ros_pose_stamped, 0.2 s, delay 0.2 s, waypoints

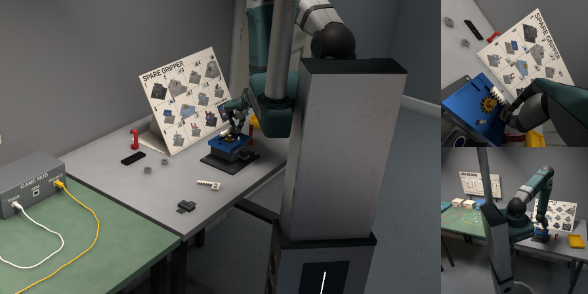R 435 164 114, 18 -17 -97, 76 65 3, 2, tips 15 33 124, 17 55 126, 6 44 67. Base. Camera -1306 515 1017, 86 -15 -49, -14 -99 6
pose: {position: {x: 0.4353, y: 0.1645, z: 0.1143}, orientation: {x: 0.415, y: 0.901, z: -0.038, w: 0.118}}
gripper: {position: 0.0022}
thumb: {thumb_x: 0.0154, thumb_y: 0.0327, thumb_z: 0.1241}
index: {index_x: 0.0167, index_y: 0.0554, index_z: 0.1257}
middle: {middle_x: 0.0064, middle_y: 0.0442, middle_z: 0.0669}
base: {forward: 0.0000, left: 0.0000, turn_left: 0.000}

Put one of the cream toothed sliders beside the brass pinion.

pose: {position: {x: 0.4334, y: 0.1646, z: 0.1090}, orientation: {x: 0.415, y: 0.901, z: -0.036, w: 0.122}}
gripper: {position: 0.0006}
thumb: {thumb_x: 0.0161, thumb_y: 0.0376, thumb_z: 0.1234}
index: {index_x: 0.0175, index_y: 0.0496, index_z: 0.1237}
middle: {middle_x: 0.0064, middle_y: 0.0442, middle_z: 0.0665}
